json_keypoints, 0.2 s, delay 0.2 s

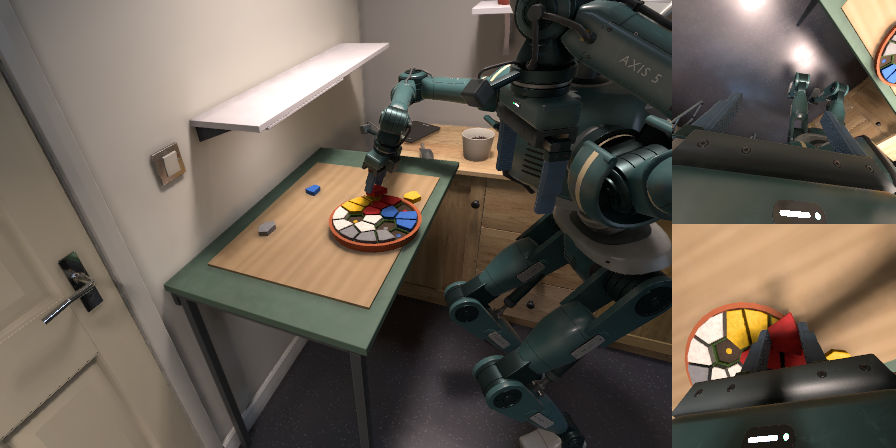R 423 -223 76, 25 -23 -94, -68 -73 0, 39. L 284 306 347, 0 0 -100, 0 -100 0, 110. Base. Camera 539 776 626, 0 -83 -55, -99 6 -10
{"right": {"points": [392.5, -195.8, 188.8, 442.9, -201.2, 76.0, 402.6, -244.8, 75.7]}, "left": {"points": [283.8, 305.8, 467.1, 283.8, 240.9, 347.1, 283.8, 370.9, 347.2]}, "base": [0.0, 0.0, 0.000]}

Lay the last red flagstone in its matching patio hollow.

{"right": {"points": [351.5, -126.3, 186.3, 391.2, -155.1, 73.6, 341.6, -174.4, 73.6]}, "left": {"points": [283.7, 306.3, 467.3, 283.7, 241.2, 347.4, 283.7, 371.2, 347.3]}, "base": [0.1, 0.3, 0.000]}
